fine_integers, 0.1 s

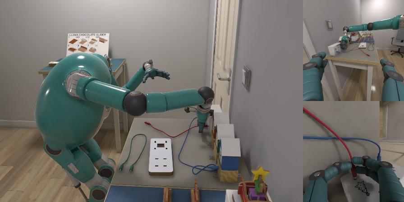R 622 -204 27, 3 50 -86, 16 85 50, 2, tips 0 -12 130, 12 4 131, -12 10 130. L 403 185 148, 25 -97 -7, -96 -24 -13, 126, tips 0 75 145, 12 -74 147, -12 -74 147. Base. Camera 431 -1385 623, -3 93 -37, 100 3 -2
62186,-20400,2660,-2598,-30119,-8171,207,0,-1199,12972,1151,423,13143,-1152,1013,13030,40318,18483,14750,13960,-12385,14421,12610,0,7516,14544,1152,-7409,14653,-1152,-7409,14653,0,0,0

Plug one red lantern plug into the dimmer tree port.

62797,-20417,2659,-2625,-30148,-8161,0,0,-99,12272,1151,-577,12543,-1152,213,12630,40343,18488,14734,13961,-12381,14419,12610,0,7516,14543,1152,-7410,14652,-1152,-7410,14652,5,1,1
